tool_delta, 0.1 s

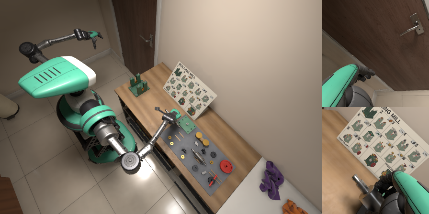R 158 1037 457, -2 100 2, 62 -1 79, 36, tips 15 21 124, 21 74 125, 4 71 126, -13 68 122, -28 70 109. L -466 929 1086, 7 98 20, -34 21 -92, 96, tips 15 12 123, 21 -106 124, 4 -106 125, -13 -107 122, -28 -104 102. Base. Camera 1187, 7 88 46, 100 -7 0

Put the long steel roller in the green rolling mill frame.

R543510477500500500486t501529491i500484496m501491497r500495499l500501500 L499500500500500500500 B500500500
